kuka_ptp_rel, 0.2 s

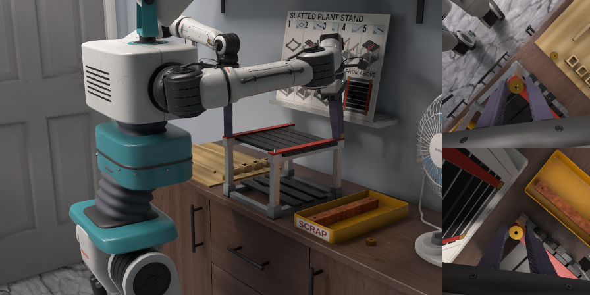R joints 96 16 -91 62 -92 87 -80, 614 -104 212, 16 1 -99, -80 -59 -14, 34. L joints 114 33 -105 118 -73 79 48, 363 102 208, 0 0 -100, 55 84 0, 34. Torso joints 388. Base. Camera -528 -1361 642, 49 83 -27, 86 -51 -2

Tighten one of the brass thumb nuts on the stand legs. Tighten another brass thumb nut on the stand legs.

R: PTP_REL {A1 0.05, A2 0.08, A3 -0.10, A4 0.39, A5 -0.16, A6 -0.07, A7 -15.50}
R: GRIP(23.5)
L: PTP_REL {A1 1.38, A2 -0.23, A3 -1.50, A4 0.20, A5 0.69, A6 -1.26, A7 16.37}
L: GRIP(23.2)
